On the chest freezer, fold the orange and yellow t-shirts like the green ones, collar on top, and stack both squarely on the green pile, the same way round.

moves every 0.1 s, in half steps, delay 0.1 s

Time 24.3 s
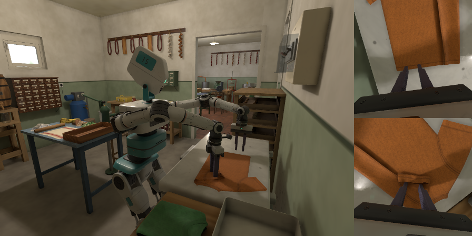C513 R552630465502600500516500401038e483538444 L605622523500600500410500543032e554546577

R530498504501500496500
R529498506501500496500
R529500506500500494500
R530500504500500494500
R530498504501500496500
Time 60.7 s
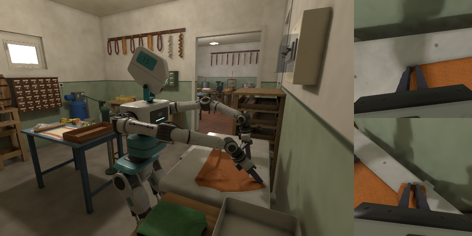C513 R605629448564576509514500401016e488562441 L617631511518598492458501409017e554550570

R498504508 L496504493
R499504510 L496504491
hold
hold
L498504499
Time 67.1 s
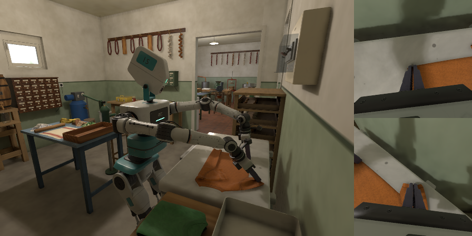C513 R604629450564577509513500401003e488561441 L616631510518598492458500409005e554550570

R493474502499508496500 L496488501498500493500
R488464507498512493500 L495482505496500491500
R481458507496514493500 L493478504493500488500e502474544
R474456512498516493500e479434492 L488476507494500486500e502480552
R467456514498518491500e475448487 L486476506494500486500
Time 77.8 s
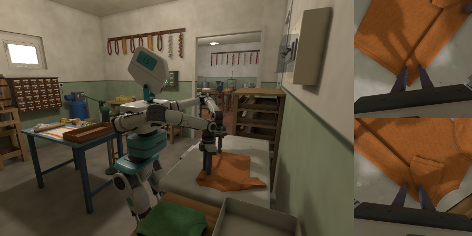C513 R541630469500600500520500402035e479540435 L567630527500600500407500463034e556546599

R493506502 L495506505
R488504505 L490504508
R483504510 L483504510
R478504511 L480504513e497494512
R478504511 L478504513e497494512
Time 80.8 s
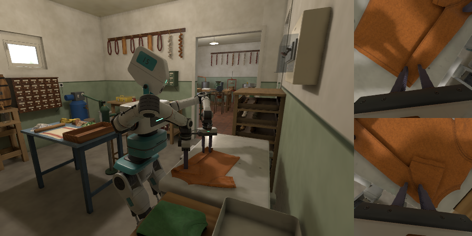C513 R513631486501600500495500400035e472529433 L552631535500600500401500487034e553545608

L498504501
R498504501
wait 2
R498500501500498500500 L499500502
R498496499500494500497 L499498502
R501488498500484500500 L500494500
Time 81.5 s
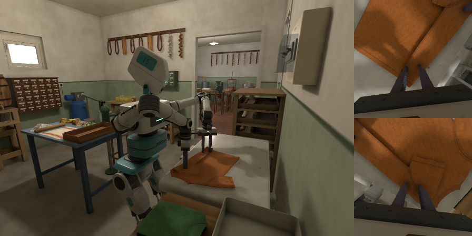C513 R512630487500600500496500400035e471529433 L551631536500600500401500488034e553545608

R503480497500474500500e494492498 L500488500500504500500
R508478494500468500500 L502482499500510500500
R510478492500466500500 L505480497500514500500
R511480491500466500500 L509478496500518500500
R514480487500466500500 L512476495500522500500
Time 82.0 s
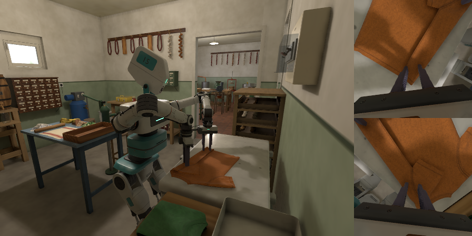C513 R514625485500600500523500403032e470528432 L552626535500600500400500496034e553543609

R517482484500466500500 L515476492500522500500
R519484483500466500500 L519480491500522500500
R522484479499466502500 L523482492500522500500
R527486478500464500500 L525484490500522500500e499490487
R530488475500464500500 L528486487500522500500
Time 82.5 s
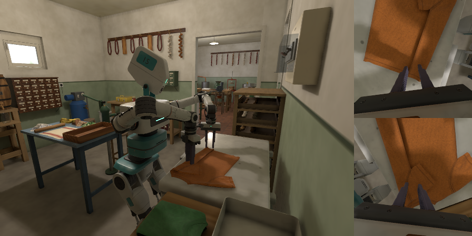C513 R519620480500600500554500416032e468530430 L557620533500600500402500518034e553542608

R531490471500466500500 L531486484500522500500
R533490472500466500500 L535490485500522500500
R536492468500466500500 L540492484500522500500
R539494465498466499500 L543494481500520500500
R542496462498464499500e509506505 L545494479501520498500
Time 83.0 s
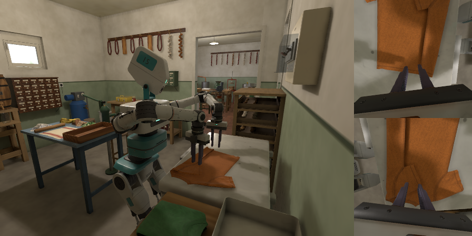C513 R530617471500600500580500440032e470535428 L568617528499600500408499540034e554542601

R544496460500464500500 L548496478499522498500
R547498459500466500500 L551498479498522499500
R550500456500466500500 L549502480500520500500
R554500455501466498497 L545502479501518498500
R553502452499466498500 L538502483501514498500
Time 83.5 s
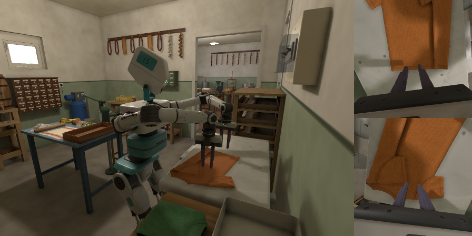C513 R541617460499600500594501467032e473539430 L580617523499600500417499556034e555544595

R550502454498468499500 L530502488501510498500
R538502467500476500500 L521502491498506499500
R524502480501486498500 L514502494498504499500
R511502489499494498500
hold
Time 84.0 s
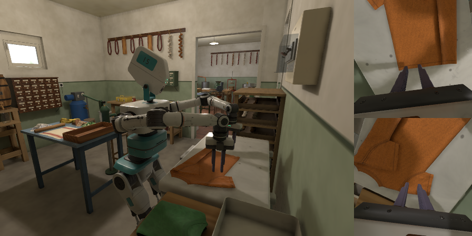C513 R552617451500600500599500489029e479544433 L587617520500600500422500562034e556546589

R500500500
hold
hold
R504500499 L502500499
R513502497 L507502496
R524506496 L512506493
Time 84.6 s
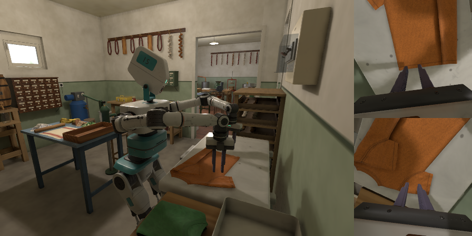C513 R552617451500600500599500489029e479544433 L587617520500600500422500562034e556546589

R531508494 L517508490
R535510493 L520510489
R537514494 L518514486
R535518495 L518516488
R531520494 L515518490
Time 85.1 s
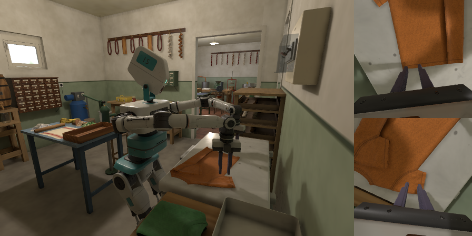C513 R562620449500600500599500489029e488550443 L592620517500600500422500562034e556548582

R526520495 L515522492
R524524496 L513526491
R519528497 L510528494
R516528496 L507528496
R509528496 L503526497
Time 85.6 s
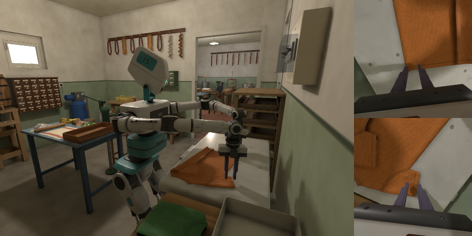C513 R568626448500600500599500489029e493555450 L595626515500600500422500562034e556552579

R504524499 L502524499500498500500
R502518501 L502518499
R502512499500502500500 L501512498500500500497
hold
L500504500
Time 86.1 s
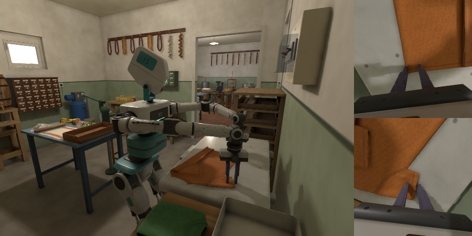C513 R569631448500600500599500488029e494559453 L596631514500600500421500562034e557555578

hold
hold
hold
hold
R500506500 L499504502
R498506501500500500497 L498504501500500500497
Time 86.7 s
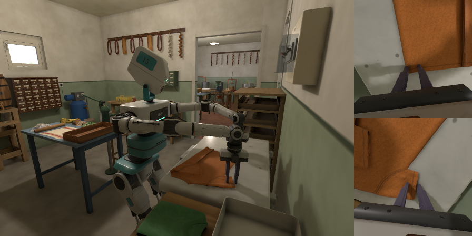C513 R569631448500600500599500488029e494559453 L596631514500600500421500562031e557555578

R496506501500500500497 L497504503
R496506501500500500492 L497504503500500500496
R496506501 L497504503
R498506499500500500497 L497504503500500500496
R496506499 L497504503
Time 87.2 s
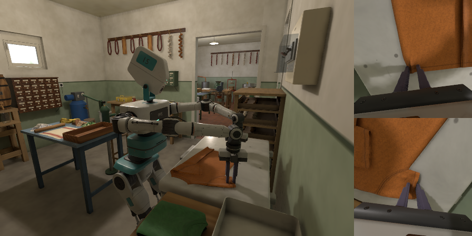C513 R568631448500600500599500488018e493559451 L595631515500600500421500562020e557554579

R496506499500500500497 L497504503500500500496
R496506501 L495504503
R496506501500500500497 L497504503500500500497
R492506500 L495504505
R489506501 L494504507e501490504
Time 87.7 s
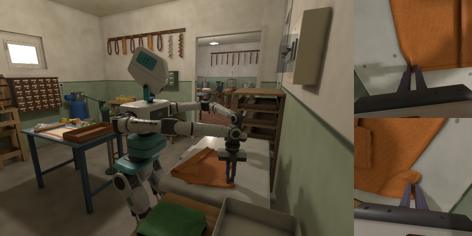C513 R567631448500600500599500488012e492558449 L594631516501600500421501562013e557554580

L495504505e501496502
hold
hold
R498506499500500500494 L500504500501500502493
R498506499500500500494 L500504500501500502493
